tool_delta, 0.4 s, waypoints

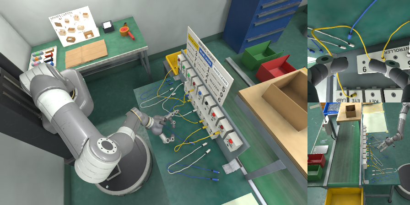R 10 908 374, 72 69 -5, 17 -11 98, 34, tips 0 -30 158, 30 123 159, 0 27 160, -30 125 157. Base. Camera 1781, -11 83 54, 99 13 0

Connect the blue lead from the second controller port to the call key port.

R514509559511495511501t500500500i500503497m500500501r500500501 B500500500
